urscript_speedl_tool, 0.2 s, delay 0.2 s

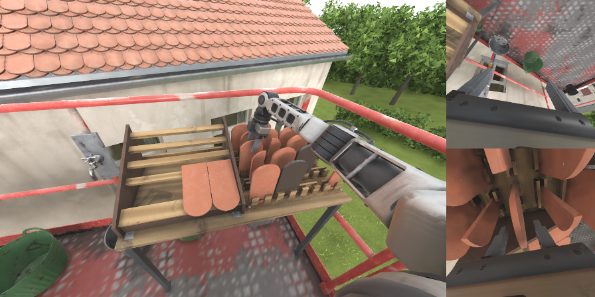R 128 398 545, -20 98 -4, 21 0 -98, 52. L -512 190 69, -33 93 18, -74 -13 -66, 110. Base. Head -21 37. Camera 592, 0 61 80, 100 0 0

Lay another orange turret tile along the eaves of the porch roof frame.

speedl(in_tool([-0.001, 0.000, 0.003, -0.04, -0.01, 0.03]), a=5) # right
rq_move(226) # right
speedl(in_tool([0.000, 0.000, 0.000, 0.00, 0.00, 0.00]), a=5) # left
rq_move(0) # left
set_base([0.000, 0.000, 0.00])
set_head([0.00, 0.00])
